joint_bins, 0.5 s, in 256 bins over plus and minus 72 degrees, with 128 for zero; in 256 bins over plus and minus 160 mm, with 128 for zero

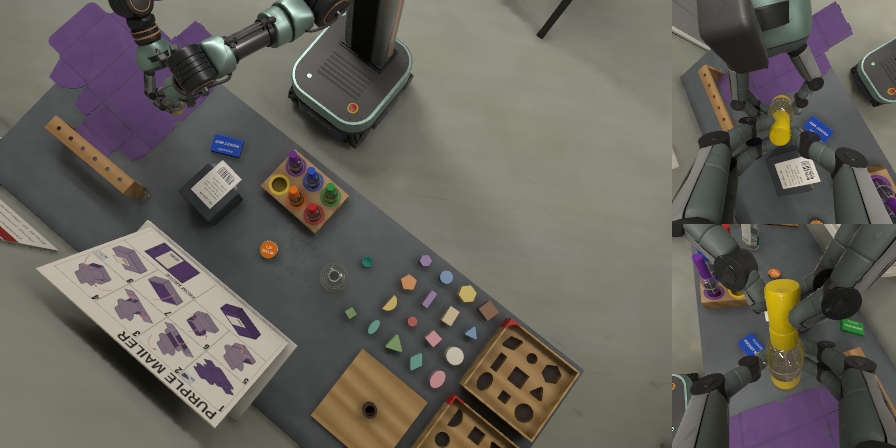R joints 40 -9 68 26 -81 18, 697 -28 221, 38 58 -73, 92 -29 25, 30, tips 0 -23 145, 12 24 146, -12 25 146. L joints 62 -14 45 16 -97 -19, 691 6 279, 10 -41 -91, -81 50 -31, 10, tips 0 12 143, 12 -17 146, -12 -12 145. Torso joints 843. Base. Camera 838 569 1303, -13 -10 -99, -62 78 0

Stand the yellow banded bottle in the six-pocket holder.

128 128 128 128 128 128 103 128 95 139 128 155 135 128 156 136 128 128 128 128 128 128 0 128 128 128 128 128 128 128 128 128 128 128 128 128
